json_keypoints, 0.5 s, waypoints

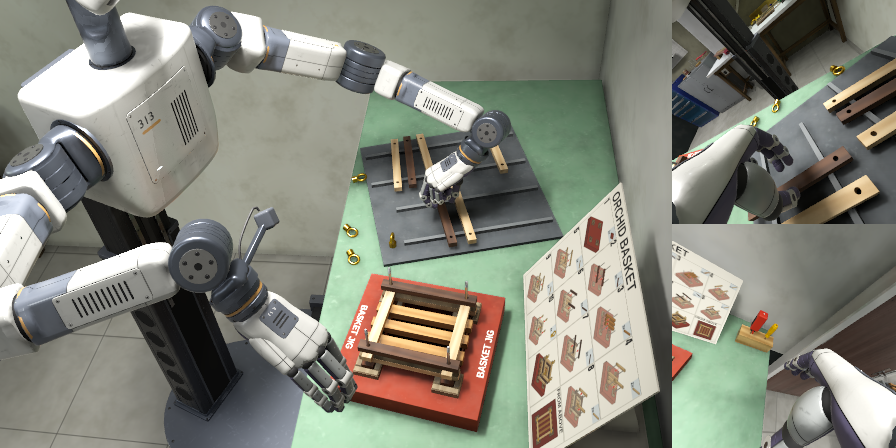R 600 -302 428, 0 0 -100, 100 0 0, 96, tips 15 -12 123, 21 106 124, 4 106 125, -13 107 122, -28 104 102. L 470 408 68, 0 0 -100, 81 59 0, 26, tips 15 -26 124, 24 -68 125, 6 -68 126, -10 -40 66, -21 -39 60. Base. Camera 968 -679 1198, -43 57 -70, 86 49 -12
{"right": {"points": [599.9, -301.6, 548.2, 541.9, -301.5, 428.2, 657.9, -301.6, 428.1], "thumb": [15.0, -12.0, 123.1], "index": [21.1, 105.6, 124.2], "middle": [4.0, 106.3, 125.3], "ring": [-12.5, 106.7, 121.6], "little": [-28.1, 104.4, 102.2]}, "left": {"points": [469.9, 407.9, 188.1, 488.6, 421.5, 68.1, 451.0, 394.1, 68.1], "thumb": [14.7, -26.1, 124.4], "index": [23.8, -67.6, 125.2], "middle": [6.4, -67.6, 125.5], "ring": [-9.9, -40.4, 65.8], "little": [-21.1, -39.4, 59.7]}, "base": [0.0, 0.0, 0.000]}

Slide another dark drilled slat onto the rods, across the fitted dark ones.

{"right": {"points": [599.6, -301.6, 548.4, 541.5, -301.5, 428.4, 657.5, -301.6, 428.4]}, "left": {"points": [470.7, 407.2, 168.8, 489.5, 421.4, 48.9, 451.9, 394.1, 48.7], "thumb": [14.8, -25.9, 124.4], "index": [23.8, -67.7, 125.2], "middle": [6.5, -68.0, 125.6], "little": [-21.7, -39.4, 59.3]}, "base": [0.0, 0.1, 0.000]}
